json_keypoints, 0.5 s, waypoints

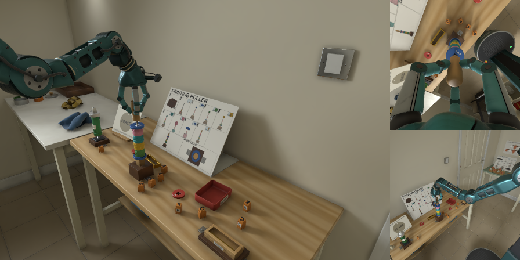R 577 296 1056, 1 -1 -100, -94 -35 -1, 21, tips 0 -19 150, 16 9 150, -16 9 150. Base. Camera 348 -519 1351, 46 79 -41, 87 -50 2
{"arm": {"points": [575.8, 296.7, 1176.3, 596.1, 303.1, 1056.4, 557.6, 288.6, 1056.2], "thumb": [0.0, -19.2, 150.2], "index": [16.1, 9.3, 150.1], "middle": [-16.3, 9.4, 150.0]}, "base": [0.0, 0.0, 0.000]}

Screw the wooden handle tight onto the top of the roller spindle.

{"arm": {"points": [576.1, 296.8, 1161.1, 589.4, 300.6, 1041.2, 564.9, 291.4, 1041.0], "thumb": [0.0, -2.3, 141.4], "index": [-4.9, -5.7, 136.1], "middle": [3.7, -6.6, 136.0]}}
